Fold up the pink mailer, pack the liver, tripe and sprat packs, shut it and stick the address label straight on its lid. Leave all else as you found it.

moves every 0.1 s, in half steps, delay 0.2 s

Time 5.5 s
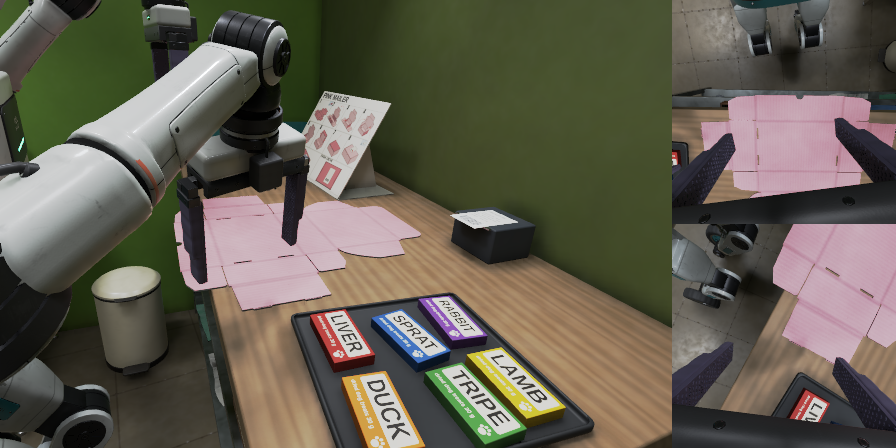C522 R470564377492597523574490567128e449531297 L428529429500600500446500584128e368475472

R514490526486518490500e519464538
R513488520488516489500e514462535
R512488516489516487500e509468527
R512490511490514489500e507472522
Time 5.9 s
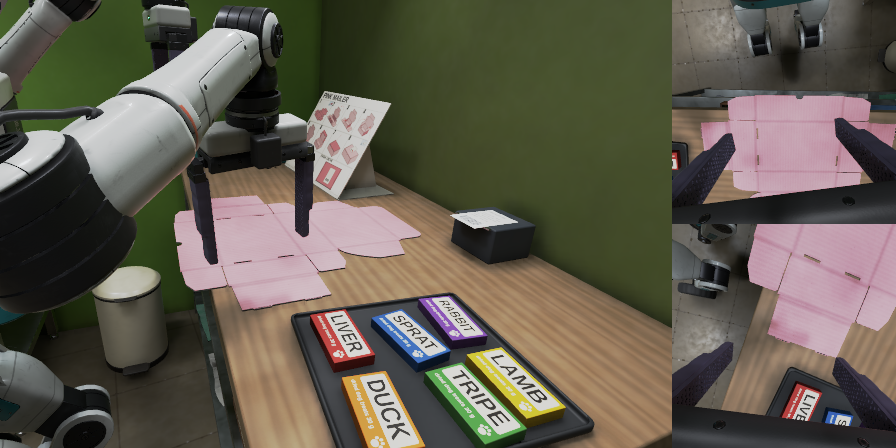C522 R473563383501599512582492556128e455524306 L428529429500600500446500584128e368475472

R510490509494512490500e504476518
R509492504496510493500e501478513
R505494503495506495500
R503496503
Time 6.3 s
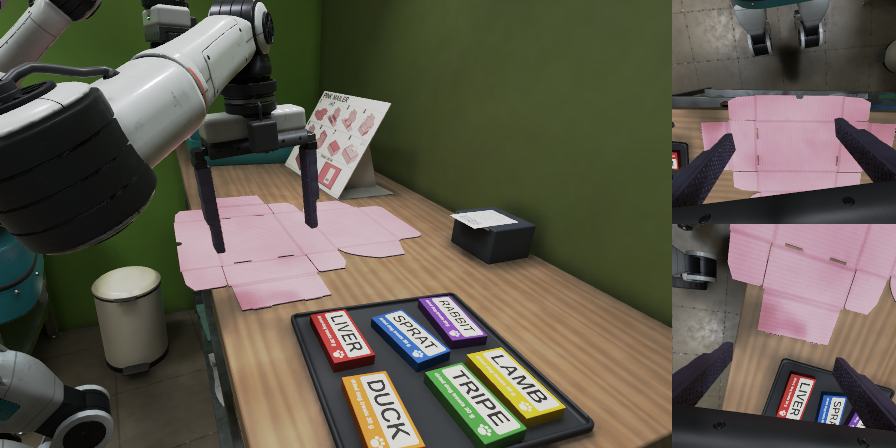C522 R475560386511599505587488548128e456518312 L428529429500600500446500584128e368475472

R502498501501502498500
hold
R500500500500500500500
hold
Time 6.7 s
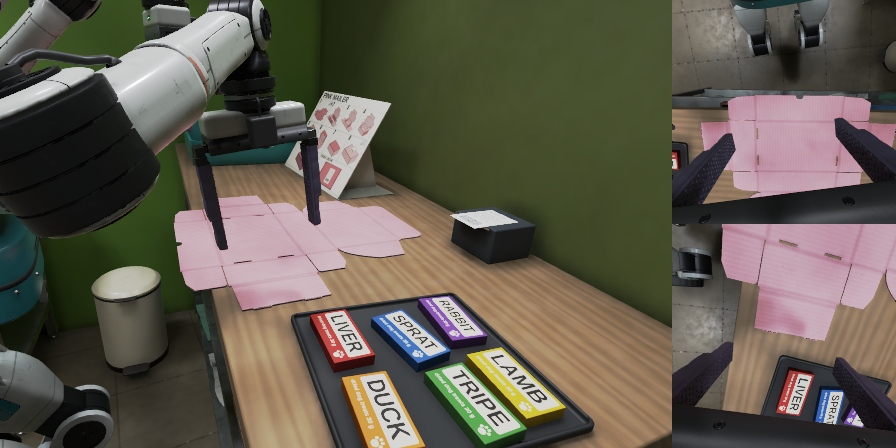C522 R476560386513599503588487546128e457516313 L428529429500600500446500584128e368475472

R500502500500502500460 L501502502500494500476
R506506508502512501460 L508512508498462501500
R512510516506524500460 L515522514493428502500
R518512519506530500500 L520526518491414502500e495498503
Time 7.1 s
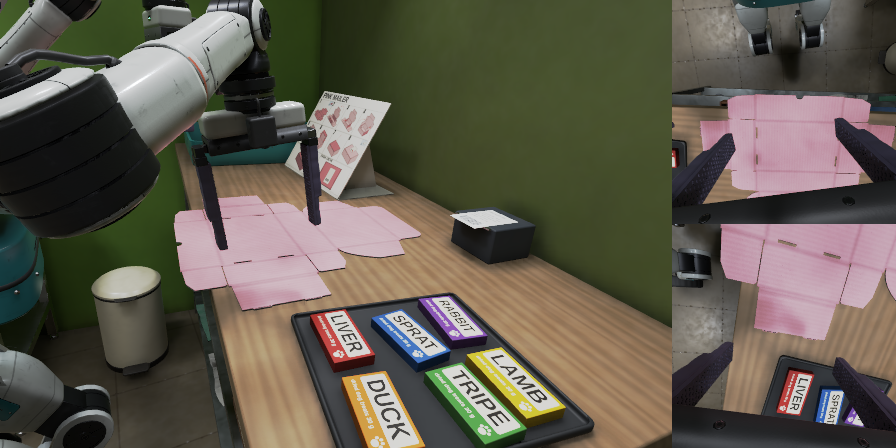C522 R476560386513599503589487544128e457516313 L429530430500600500442500581128e368475472

R518512519506530500460 L520526518493412502500e492494500
R516510519506528500460 L520526518493412502500e494494500
R516510519506530500460 L522526520493412504500e493496502
R516512519506530500460 L522526520492412506500e496498501
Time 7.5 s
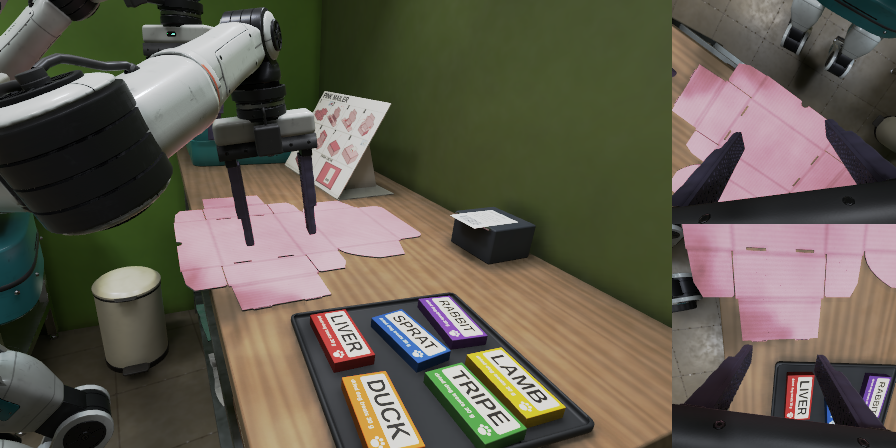C522 R480562390514599505596486523070e458516316 L433535433500600494404502529104e367475473

R516512519506530500460 L520526518492412506500e498498499
R516512519508530500500 L520526518492412508500e501500498
R518510519507528498500 L520526520491412510500e501500498
R518510519507528498500 L520526518491412510500e501500496
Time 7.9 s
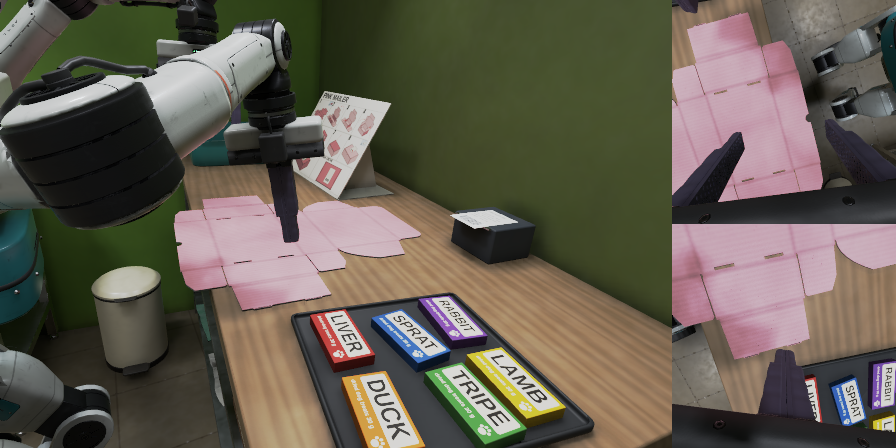C522 R483565394515599506599485499000e459517318 L437541437501599488407496463104e367474473

R516512519506530500500 L520526518491414510500e503506505
R516512517506530500500 L520524518491414510500e508516519
R518512519506530500500 L522526520491412512500e510520523
R516512519506530500500 L520526520490414516500e512522524
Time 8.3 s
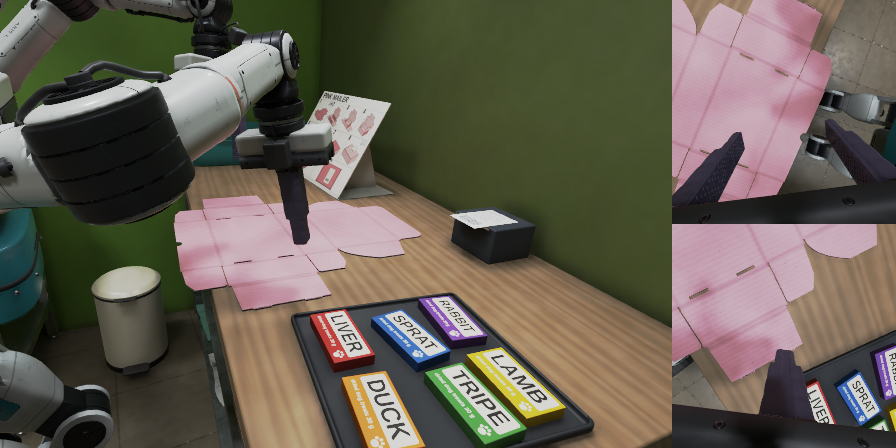C522 R486567398517598507597485479000e460517321 L441546441502598483444487418104e367475472

R516510519506530500500 L520526520489414518500e514526526
R516510519508530500500 L520526518489414518500e510524523
R516512519508530500500 L522526518490414516500e508522523
R516512517506530500500 L522526518489414518500e507522520
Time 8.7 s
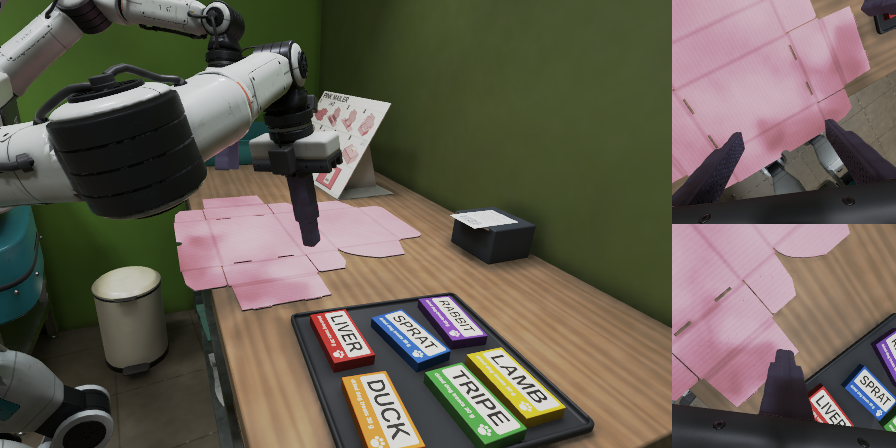C522 R491570403519598508588487454000e461517325 L446553446504597477516476404104e370480478

R516512519507528498500 L520526520487414519500e508520517
R518510519507528498500 L520526520486414521500e508524519
R516510517506530500500 L520524518486416523500e510526517
R516512517506530500500 L522524518486416523500e510528517
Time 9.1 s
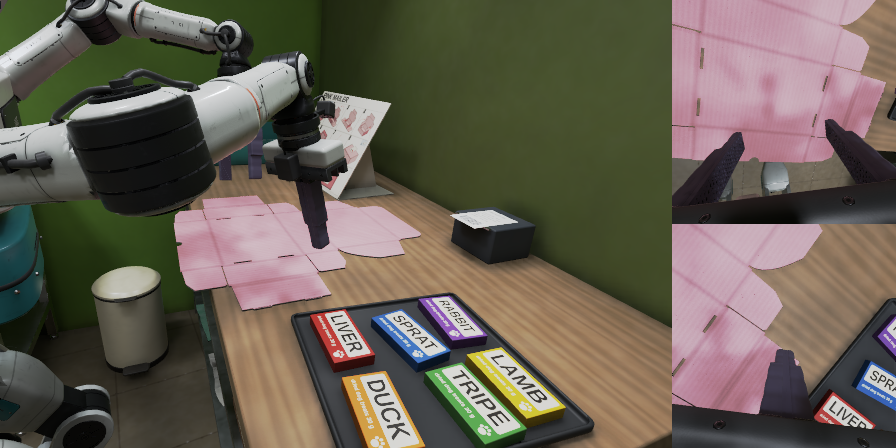C522 R494573407521597508575489435000e462518328 L451558450507596471574476438104e372485482

R518512517506530500500 L522526518486416523500e510528519
R516512519506530500500 L520526518486416523500e508524517
R516510519506530500500 L525530523486420523500e508528517
R516510517506528500500 L542550538480438513500e518556527
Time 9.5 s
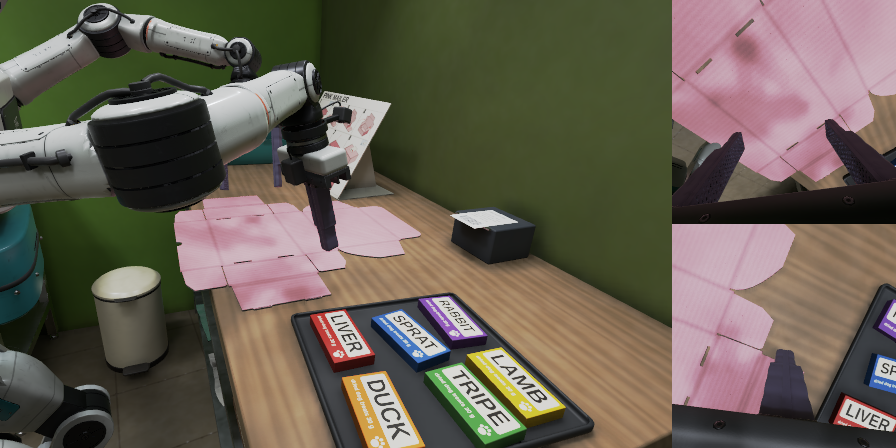C522 R498575410523597508558493419000e463519332 L456564454510594466599488498104e375491486

R516512517506526500500 L555566550479460503500
R509508513504518499500 L538548537485480500500
L513516512496494499500
hold
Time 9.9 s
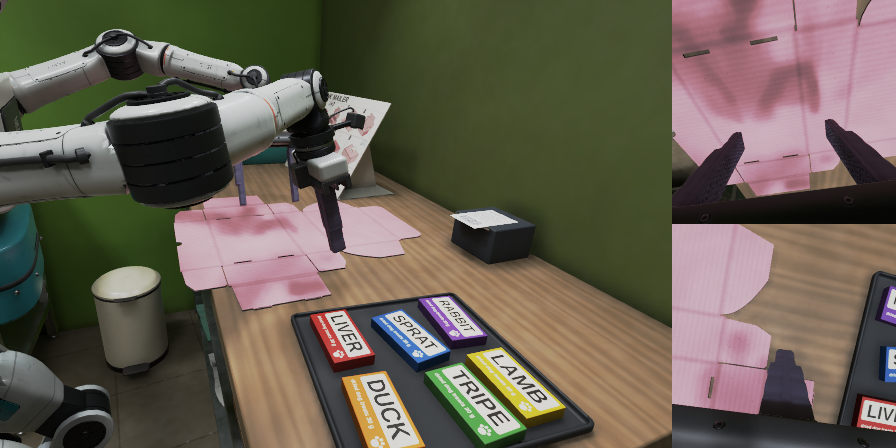C522 R501578414525597507540496408000e464520337 L465576463517589459592500539104e378503491

R501500498
hold
hold
R500520500 L502536492
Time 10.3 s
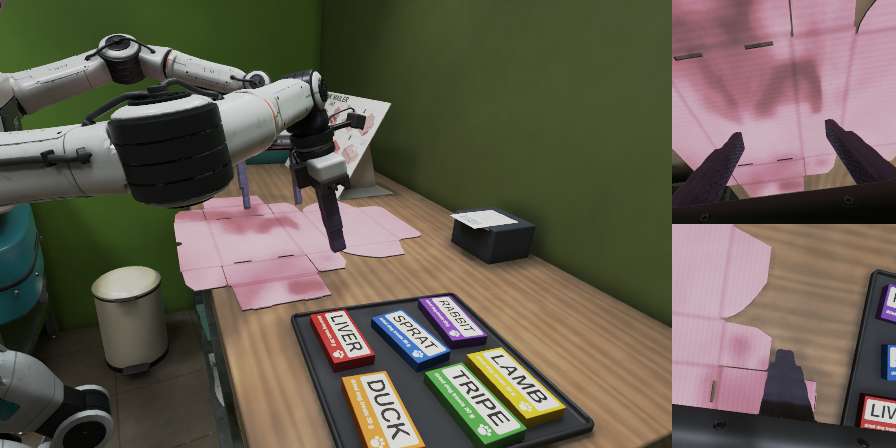C522 R501578414525596507538497408000e464520337 L466576463518589458592500540104e379505492

R499540502 L505570487
R499548502 L504568491
R498542501 L500546500
R498530501 L497536505
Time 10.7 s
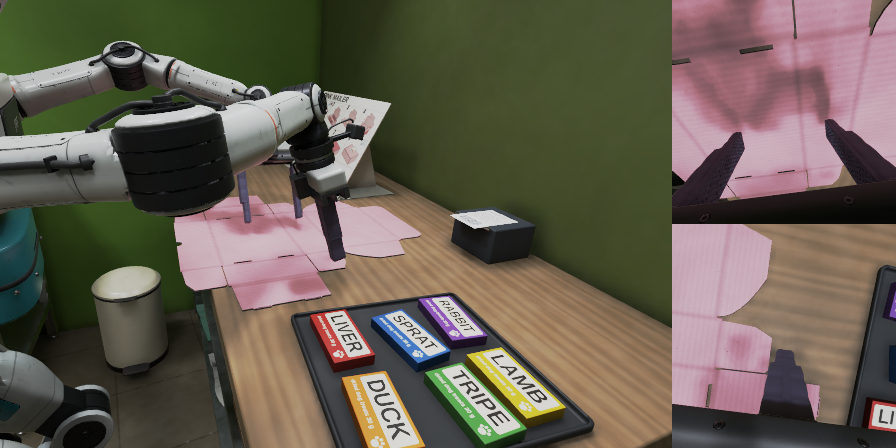C522 R501583415525597507539497408000e464522337 L466586461518589458592500539104e381508492

R499524504 L494538509
R499516510 L494540509
R495506517
R496488514
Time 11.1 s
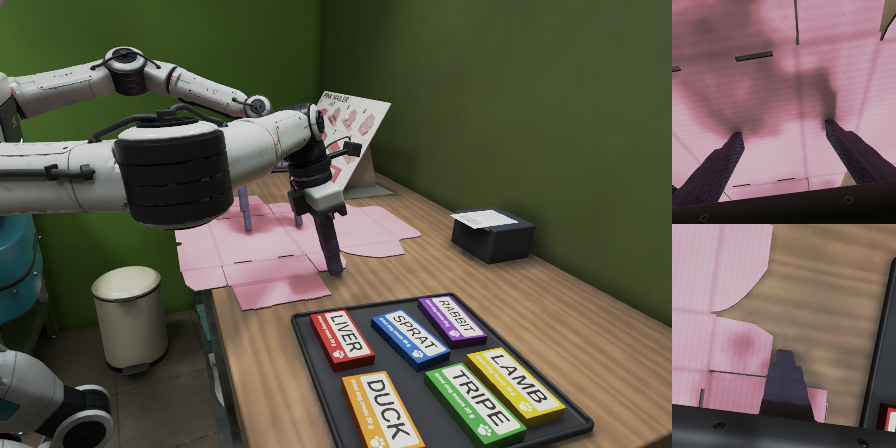C522 R501589415525596507539497408000e464525337 L466588461519588457592500540104e381512493

R500474508
R499466512
R495462517
R492456529502500499500
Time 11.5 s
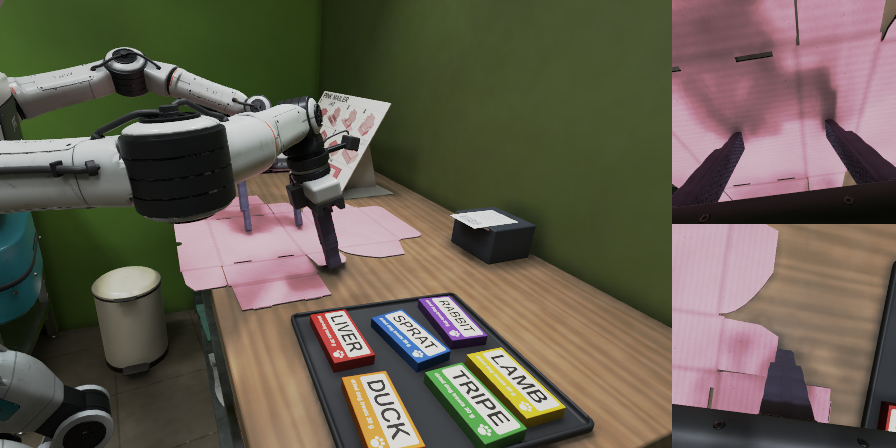C522 R500586416526596507538496408000e464524339 L466588461519588456592500540104e381512493

R488456538503498497500
R483464549504498493500e495474526
R479476557505500489500
R475492564507500489500
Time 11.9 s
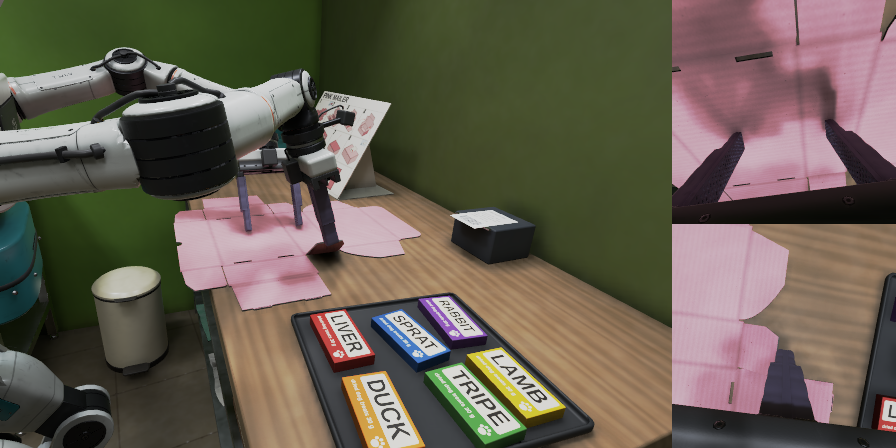C522 R498577421527596507539496408000e464520343 L466588461519588456592500540104e381512493

R475510564507498489500
R478520560505498489500
R479520557505500489500
R481530551504500491500
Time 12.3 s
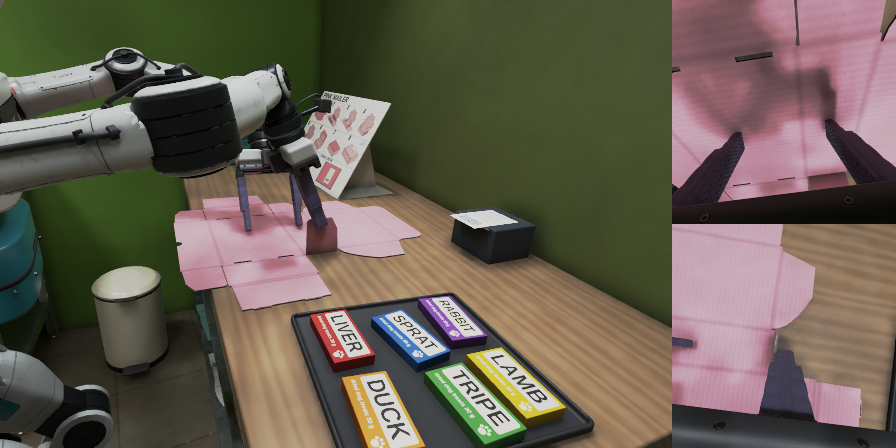C522 R492574434536592512539497408000e463517351 L466588461519588456592500540104e381512493

R485540543504500493500
R489550532503500495500
R490550522503500497500
R472512505
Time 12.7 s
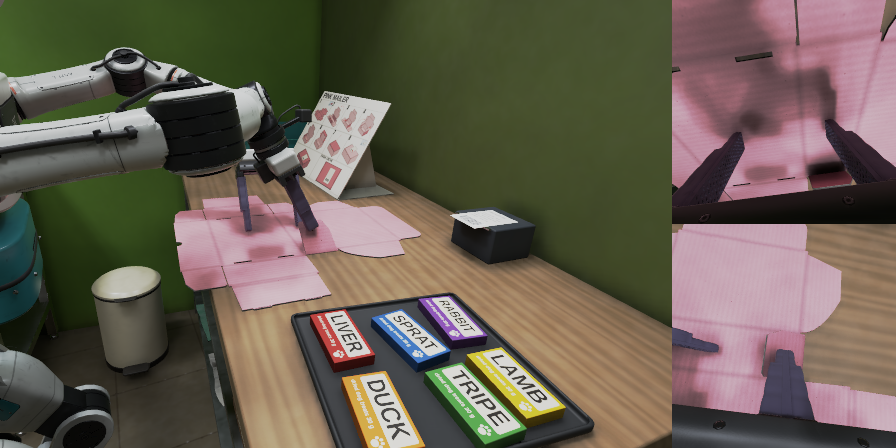C522 R488581444543589514538497408000e462519359 L466588461519588456592500540104e381512493

R451470491502506501500
R437462481502524507500
R427478477504542516500
R426490476506552518500e491482518
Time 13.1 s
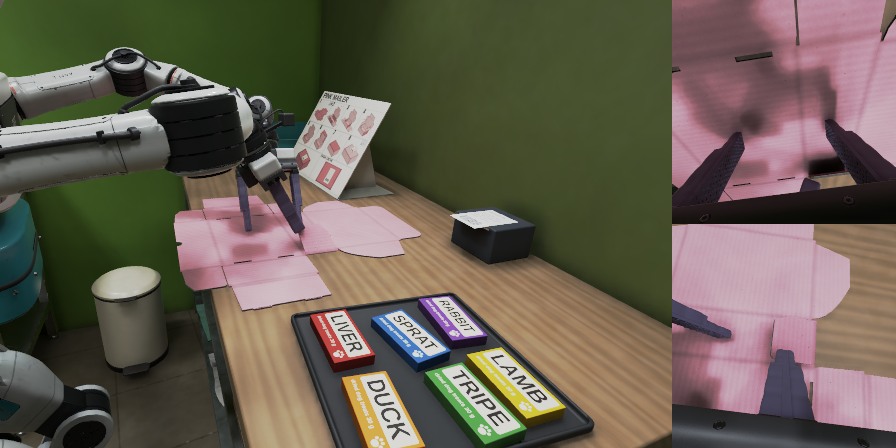C522 R480580444545588514534498406000e462520360 L466588461519588456592500540104e381512493

R428496475505556520500
R428498475505556520500
R427498477507556520500
R427498479507556520500
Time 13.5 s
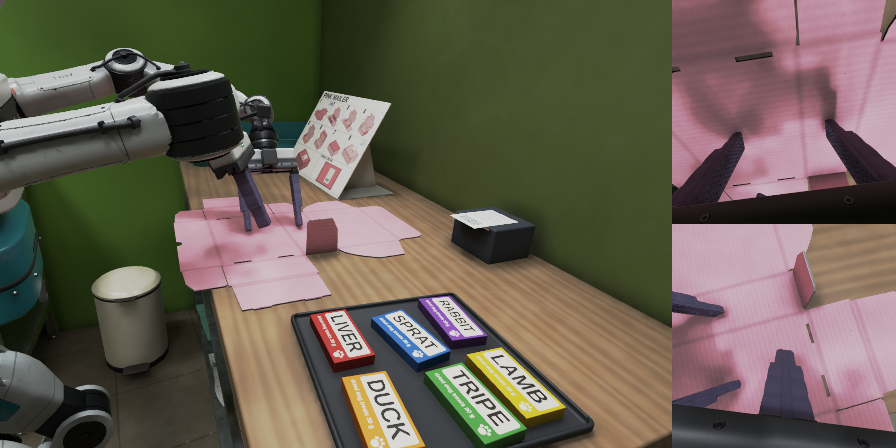C522 R465578439537593504501505400000e461516364 L466588461519588456592500540104e381512493

R426498481505556520500
R426498481505556520500e495480503
R427498479507556520500e495472495
R427496479507556520500
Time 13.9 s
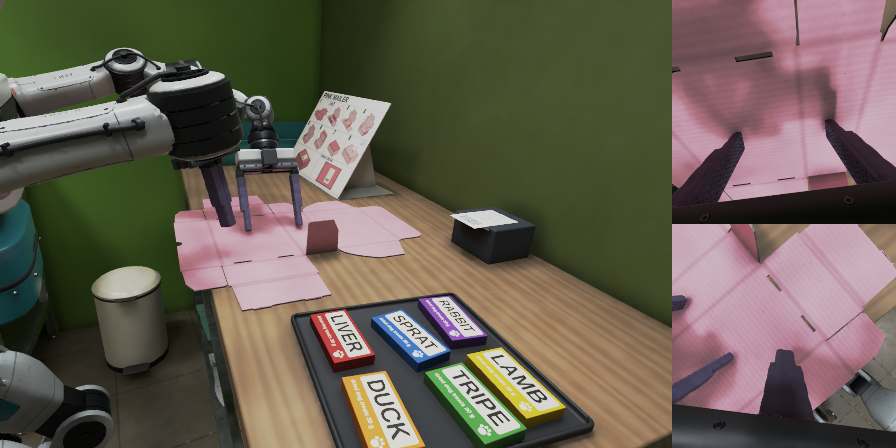C522 R446577433522598496454507412000e460516366 L466588461519588456592500540104e381512493

R428496483505552520500e498484491
R445500490502536515500e476424488
R468502496502524509500e453376482
R484502498502520507500e451394483
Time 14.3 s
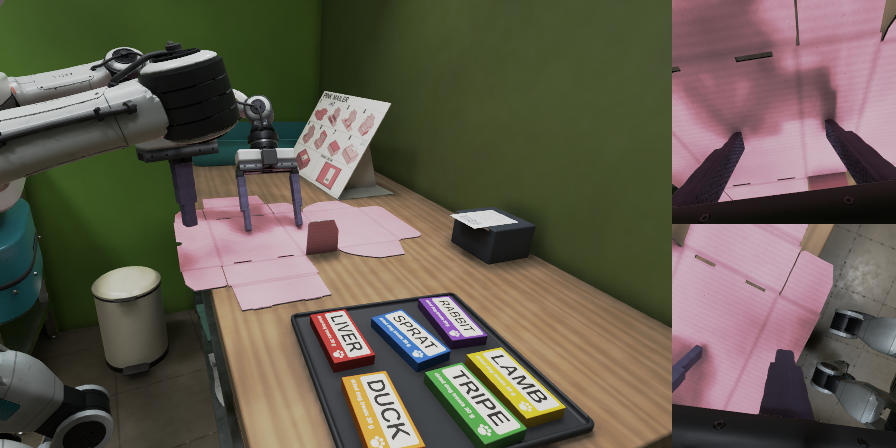C522 R429576428507600496423502437000e459511365 L466588461519588456592500540104e381512493

R484502498502518507500e457426491
R482504499502516507500e456436495
R480502499502516507500e453440496
R481512501502516507500e455452505
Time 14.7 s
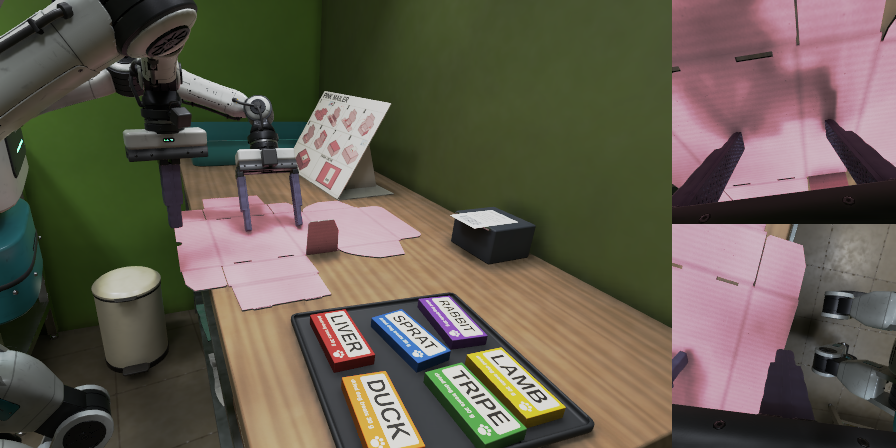C522 R424576427502600497414500449000e449490362 L466588461519588456592500540104e381512493

R480542513501514504500e457466530
R482558520501510504500e461482546
R492538514e478492527
R501512504
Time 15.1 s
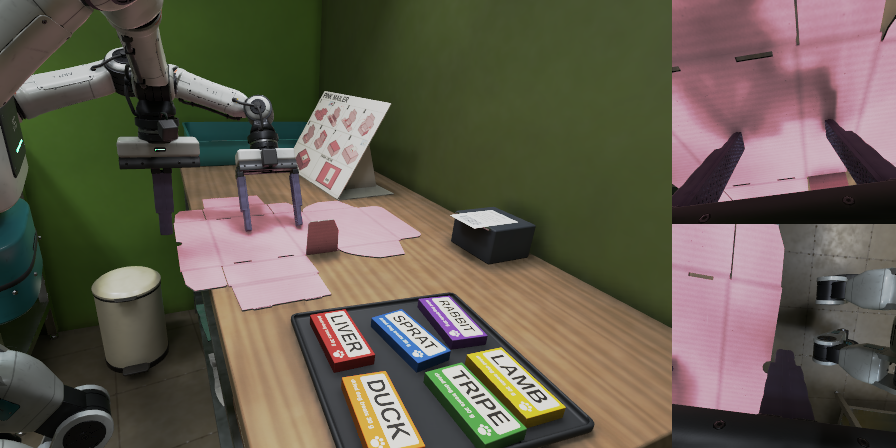C522 R419582428498600498409497459000e439479365 L466588461519588456592500540104e381512493

hold
R503502503500500500500
R503506503
R503518503
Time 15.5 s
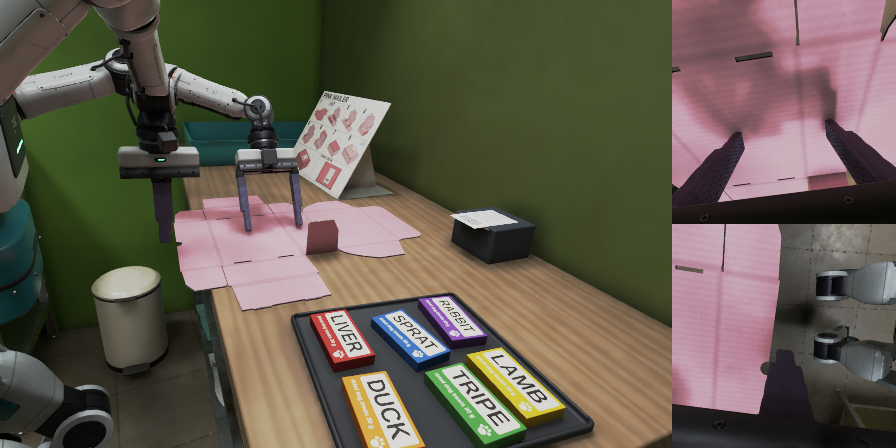C522 R419585429497600499408497460000e436478368 L466588461519588456592500540104e381512493

R504528501
R504528501e496504515
R507522504
R514512508
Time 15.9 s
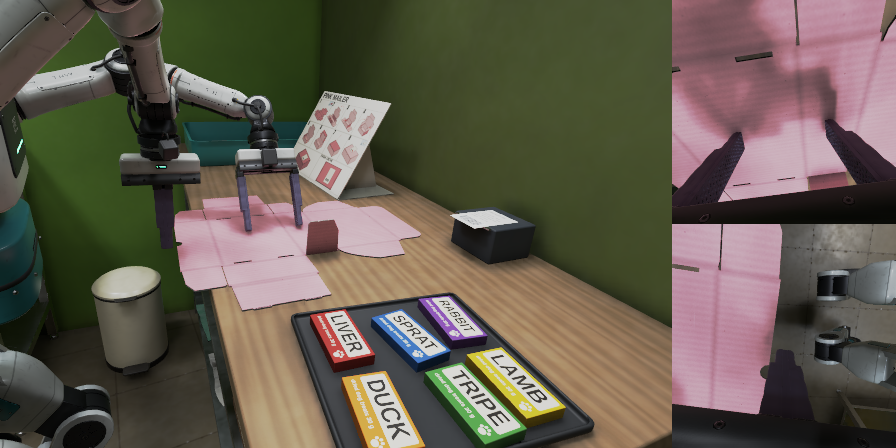C522 R419588429497600499408497460000e437479370 L466588461519588456592500540104e381512493

R518502509
R514486508
R513472507
R516464508
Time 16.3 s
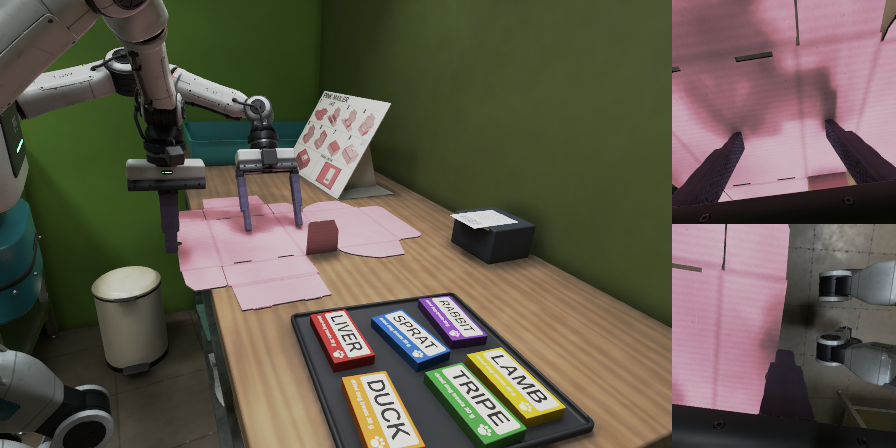C522 R421590430496600498408496460000e437480371 L466588461519588456592500540104e381512493

R522462512
R533456515
R545456518
R556466515
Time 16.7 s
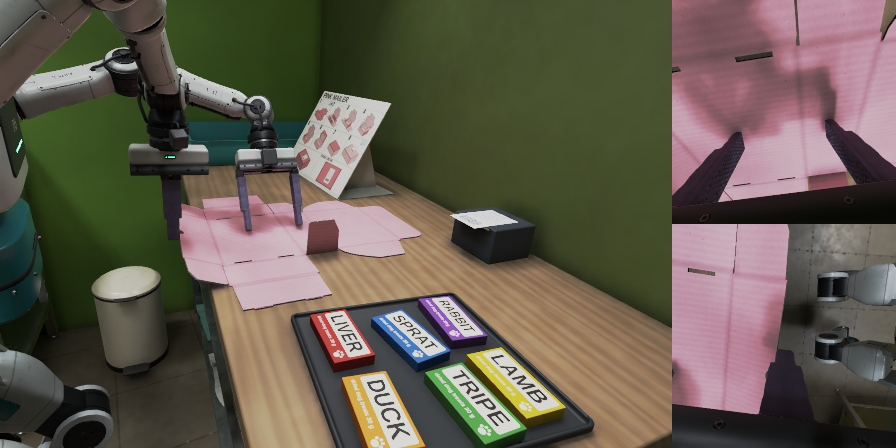C522 R422582431496600498408495460000e437478368 L466588461519588456592500540104e381512493

R566480509
R574494503
R579508498
R579524490
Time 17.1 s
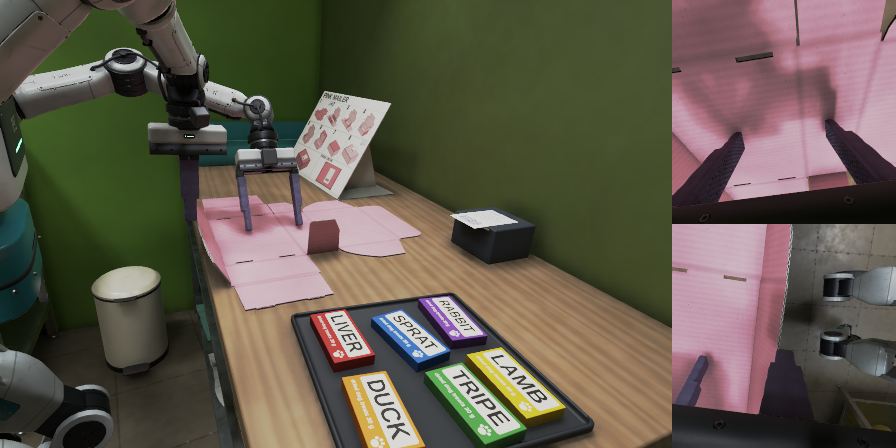C522 R430574434495600499409495459000e439479365 L466588462520588456591500540104e381512493

R577540483
R572556479
R558552470490500499500
R523520444487492501500
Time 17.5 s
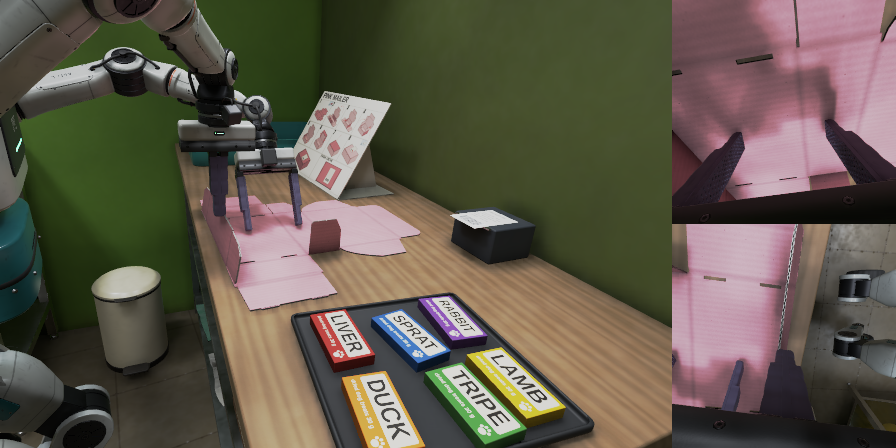C522 R445573438497600504409498459000e443482364 L466588462520588456591500541104e381512493

R492486421488484499500
R477472415493480496500
R475476415498480491500
R469486413502480486500
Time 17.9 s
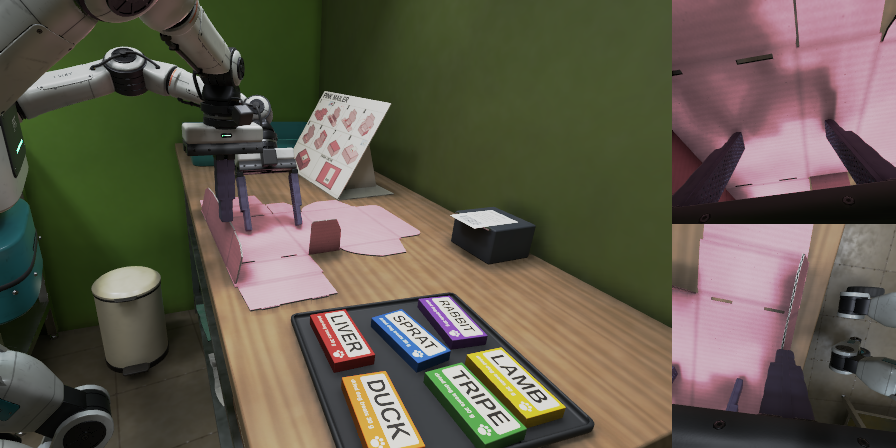C522 R447572427499600501413499452000e444482358 L466588462520588457591500541104e381512493

R466500408503482482500 L494540507
R466510408505482483500e484498401
R472526418504484485500e511530410 L495540505
R488560449502490492500e529540460
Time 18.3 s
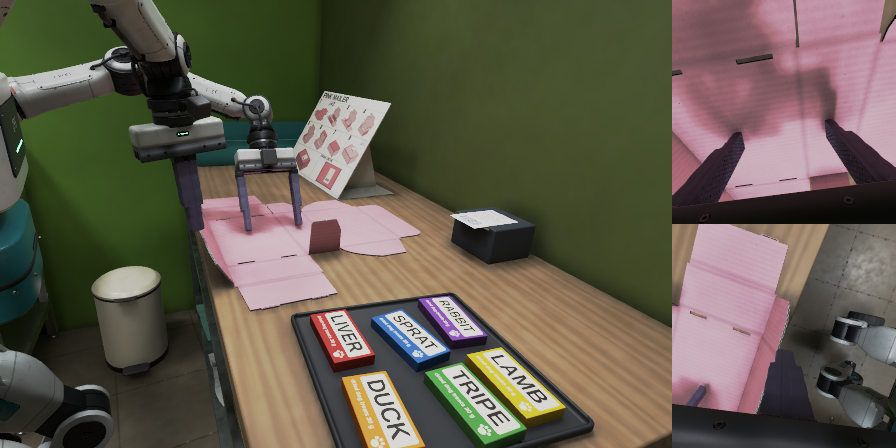C522 R440569407510599504421511439000e439475337 L466588462520588457591500541104e381511493

R508584486499492496500e532530512
R532576512498486493500
R554550524498478491500
R569524528496472491500e535540507
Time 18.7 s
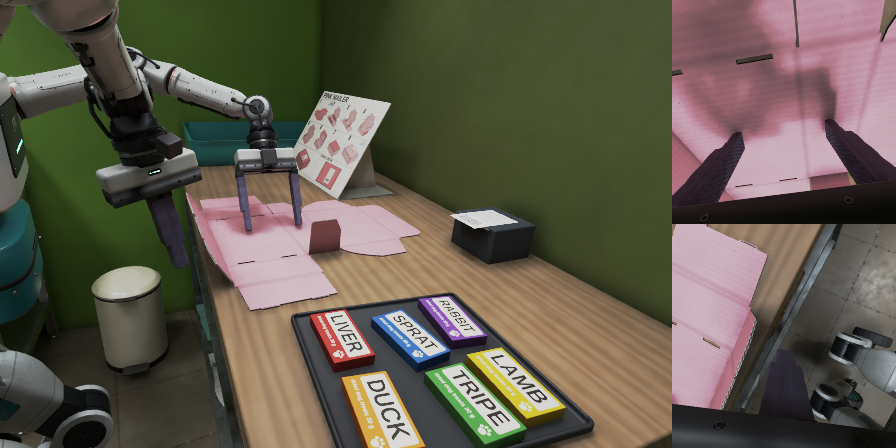C522 R438582398517598508428518433000e443482327 L466588462520588457591500541104e380511493

R573506529496468491500e539554494
R568492534495470497500e530542497
R562492541491470504500
R545492551487468509500
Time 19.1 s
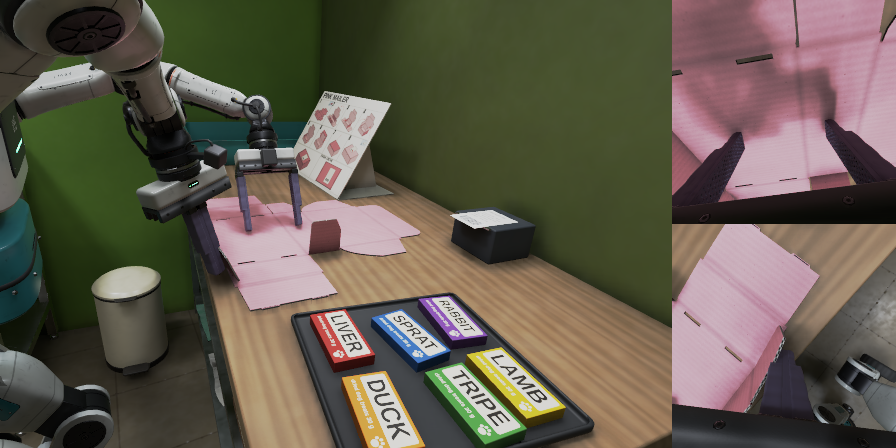C522 R452585404522597510446521418000e450490330 L466588462520588457591500541104e381512493

R528492561487468511500
R511490569489468512500
R493496568491468510500
R473504565494468507500
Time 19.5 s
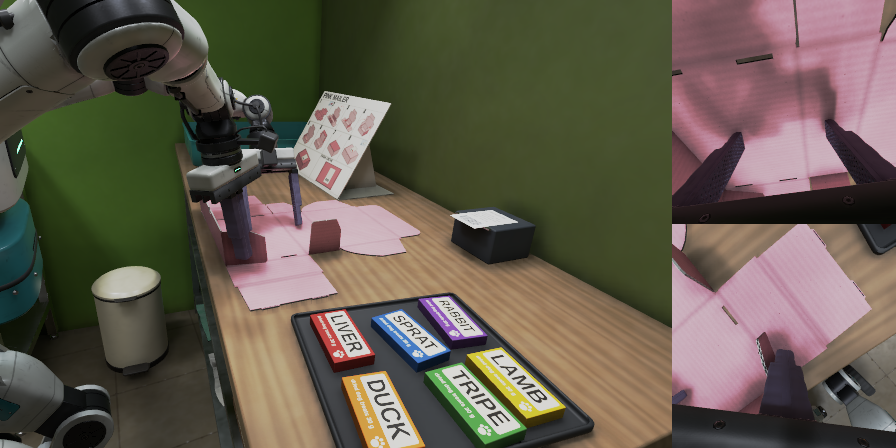C522 R460583415513599505466509406000e454494338 L466588462520588457591500541104e380511493

R457512555497470503500
R444520539498468499500
R447510521498472499500
R466470504500492500500
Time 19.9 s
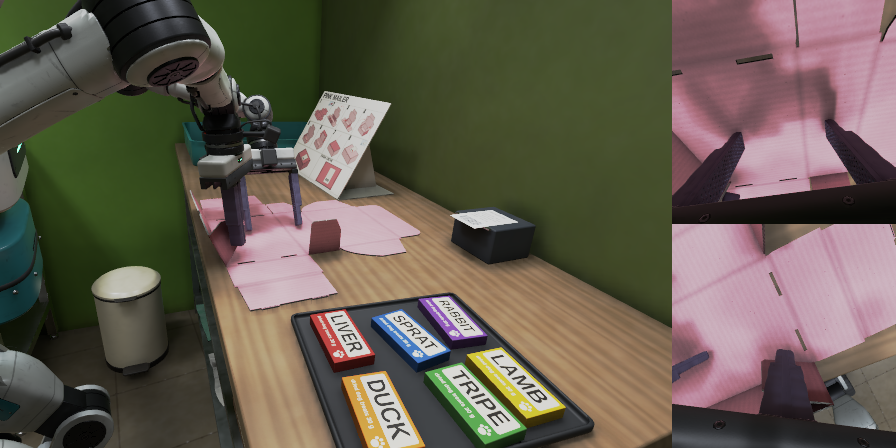C522 R452584428508600503489504401000e455496353 L466588462520588457591500541104e381511493

R488428491502512501500
R494410482501518502500
R496420482501520502500e478462467 L497536505
R502454492501526502500 L500520500
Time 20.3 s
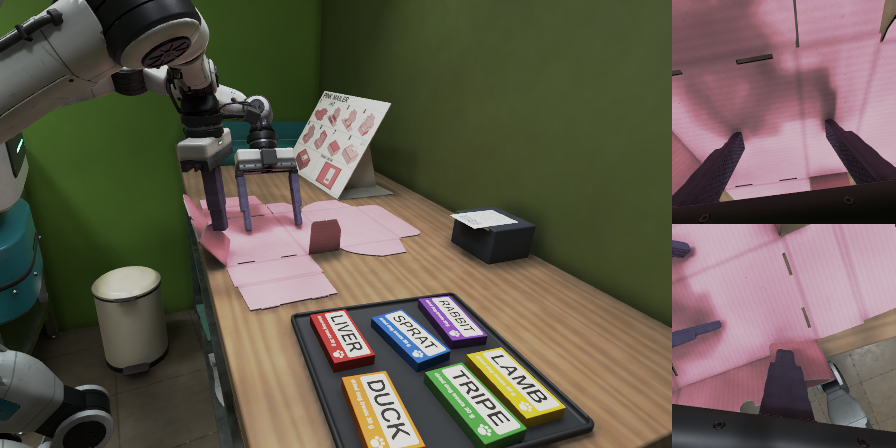C522 R446574427509600504492504400000e453492354 L466588462520588457591500541104e381511493

R504486499501530502500 L501502498
R506498502501530502500 L501484498
R502498501502526501500 L500472500
R500498500500516500500 L499478502
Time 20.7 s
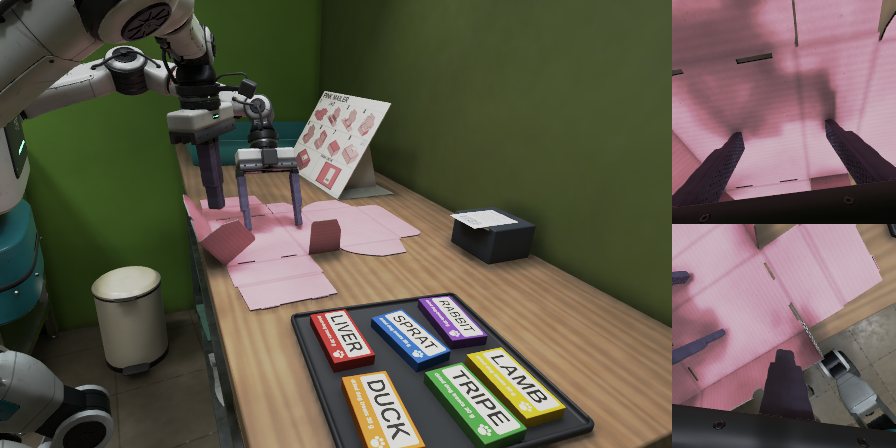C522 R445565426508600504472506404000e449486350 L466588462518589458591500541104e381511493

R500502500500504500500
hold
L500500500
R504502507503508505540 L493488502500500500460
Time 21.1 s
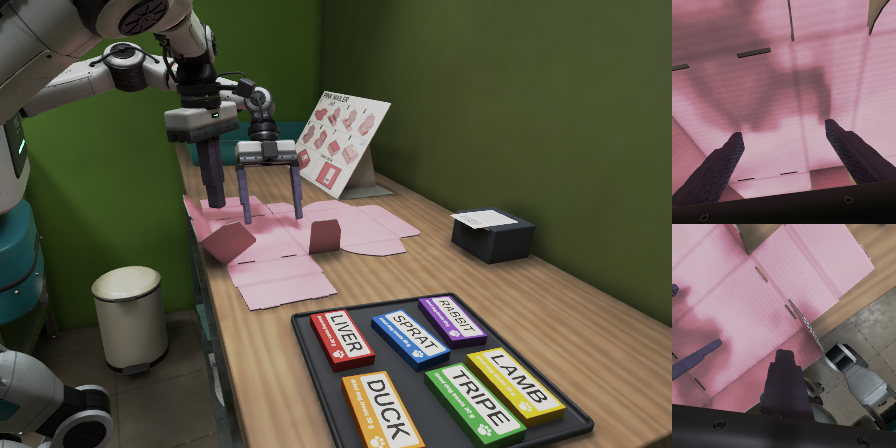C522 R445565426508600503463506407000e448485350 L466584462518589458592500540104e381509492

R513510530513532520540 L477450508500496500460
R522516551524552533540 L457422516502496499460
R528516561528560536540 L431432519511502499500
R529518563528560536540 L408460519520508501460e425440528
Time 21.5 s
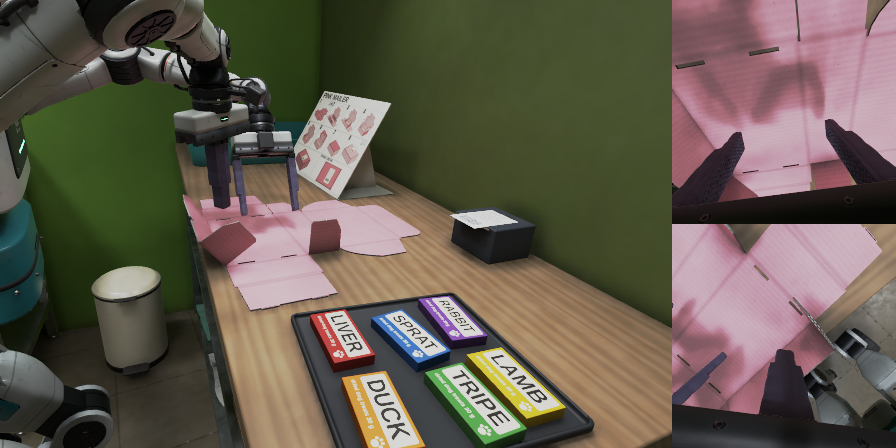C522 R447566430499600510448508415000e450488349 L463577463519589459591499541104e378505493

R527526563528558534540 L396484518526512503460
R522542557523550531540 L392498517529514501460e420458522
R512566542516532519540 L390502519531516502460e420466521
R503582530508516508500 L390502519531516502463e422470515
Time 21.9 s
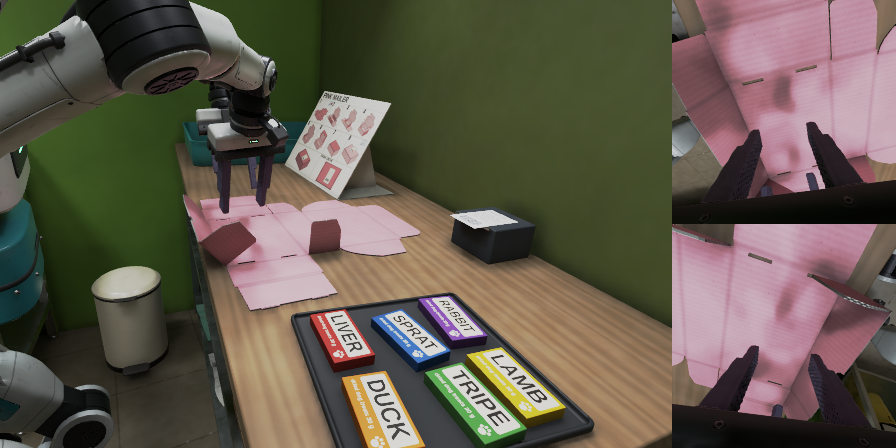C522 R453570443484594531418505444065e456497347 L446569467518594471593493537058e361491499

R496574514 L390502519531516502500e424480515
R499560504 L390502519531516502500e424488515
R501550496 L390502519531514502500e425496518
R501538490 L405514516526512503500e441502513
